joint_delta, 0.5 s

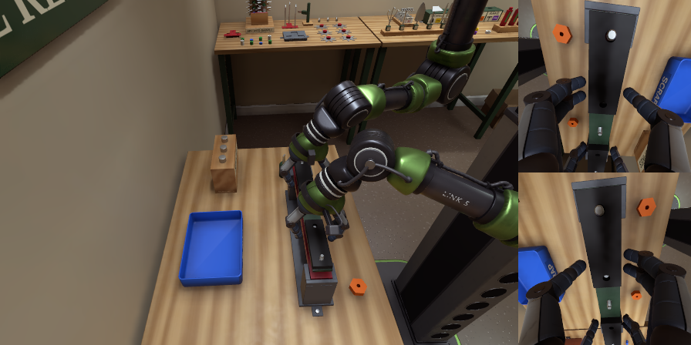R joints -32 -12 116 -20 -69 -148, 406 -61 146, 0 0 -100, -100 -2 0, 53, tips 0 -35 145, 12 35 146, -12 34 146. L joints -27 -15 118 -19 -68 -150, 403 94 146, 0 0 -100, 100 2 0, 53, tips 0 36 145, 12 -34 146, -12 -34 146. Torso joints 809. Base. Camera 513 455 684, 2 -72 -69, -100 1 -3

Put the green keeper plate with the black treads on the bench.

R498500501497496506477t500512500i500488500m500488500 L499499500496498507477t500488500i500512500m500512500 B500500500
